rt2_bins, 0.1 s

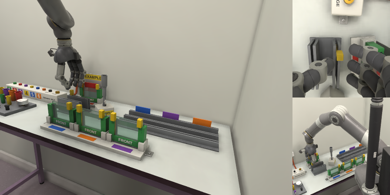R 536 446 125, 11 3 -99, 95 27 12, 22, tips 0 -24 176, 30 22 178, 0 21 178, -30 22 178. Camera 120 -325 328, 76 58 -30, 62 -78 7

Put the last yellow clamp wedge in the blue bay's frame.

0 128 128 126 128 128 128 219 128 128 128 128 128 128 128 128 128 128 128 128
